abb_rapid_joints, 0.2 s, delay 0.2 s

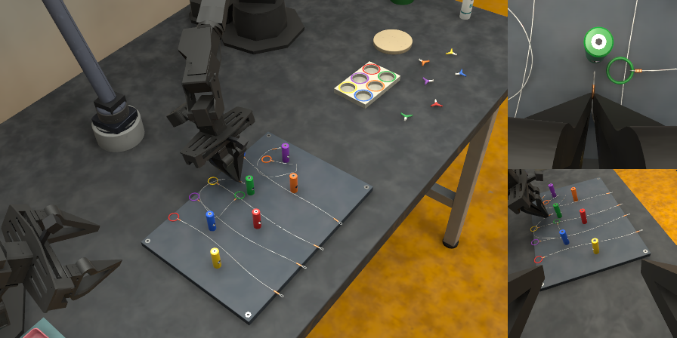R joints -4 -30 138 58 66 89, 306 -329 193, 30 76 -58, 91 -40 -6, 66. L joints 69 36 76 -15 62 -114, 293 -9 21, 26 -4 -96, -16 -99 0, 1. Camera 759 -598 819, -40 56 -72, 85 52 -7
T_ROB_R: MoveAbsJ [-4.1,-30.0,138.3,58.4,65.7,88.5], vmax, fine, tool0;
T_ROB_R: g_MoveTo 66.0;
T_ROB_L: MoveAbsJ [69.0,35.6,75.5,-15.0,61.8,-113.8], vmax, fine, tool0;
T_ROB_L: g_MoveTo 1.0;

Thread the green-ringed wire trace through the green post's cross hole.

T_ROB_L: g_MoveTo 0.0;
